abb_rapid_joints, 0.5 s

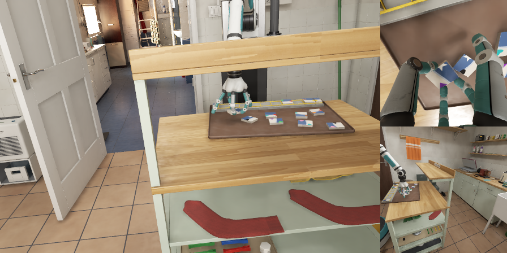R joints 12 48 95 0 37 -34, 612 -117 57, 1 0 -100, 93 37 0, 49, tips 0 -33 146, 89 -29 145, 19 26 146, -19 27 146, -94 -30 144. Torso joints 733. Base. Camera 1837 -216 496, -92 -8 -38, -5 99 -9
MoveAbsJ [12.1,47.6,95.5,0.2,36.5,-34.0], vmax, fine, tool0;
g_MoveTo 49.0;
Set_thumb [0.0,-32.8,146.4];
Set_index [89.0,-29.1,145.3];
Set_middle [18.8,26.1,146.0];
Set_ring [-18.9,26.5,145.6];
Set_little [-93.8,-30.4,143.6];
Set_torso [733.2];
Set_base [0.0,0.0,0.0];

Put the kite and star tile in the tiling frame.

MoveAbsJ [3.5,37.7,116.1,0.7,26.2,-61.9], vmax, fine, tool0;
g_MoveTo 34.1;
Set_thumb [0.0,-23.3,142.9];
Set_index [88.6,-29.0,145.5];
Set_middle [16.9,19.1,144.0];
Set_ring [-16.5,20.1,143.8];
Set_little [-94.3,-30.4,143.3];
